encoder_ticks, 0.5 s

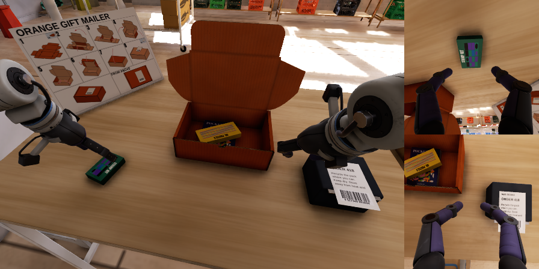R joints 137 16 -110 129 -70 1 -68, 400 -151 136, 50 -1 -87, -1 -100 1, 33, tips 0 -25 146, 0 25 146. L joints 129 58 -116 128 -71 3 52, 390 321 74, 31 -10 -95, 29 96 0, 76, tips 0 47 146, 0 -46 147. Torso joints 413. Base. Head 9 44. Camera 111 14 446, 71 11 -70, 15 -99 0
3611,2226,801,3518,1256,2064,1270,33,0,-25,146,0,25,146,3513,2713,730,3505,1241,2078,2641,76,0,47,146,0,-46,147,413,0,0,2048,2147,2547

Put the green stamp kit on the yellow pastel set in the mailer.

3611,2226,801,3518,1256,2064,1270,34,0,-26,146,0,25,146,3420,2716,706,3509,1295,1978,2626,55,0,40,146,0,-37,146,413,0,0,2048,2146,2547
